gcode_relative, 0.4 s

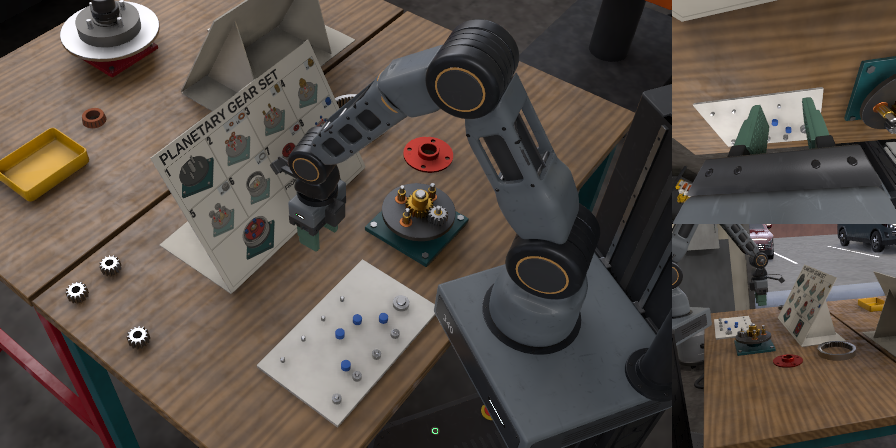R 328 -284 131, -1 0 -100, -83 -55 1, 44. Base. Camera 611 567 1189, -23 -61 -76, -94 35 0

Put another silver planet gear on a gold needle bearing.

G91 G1 X-0.3 Y-0.8 Z0.1
M100 (base) 49.1 -1.2 -2.9
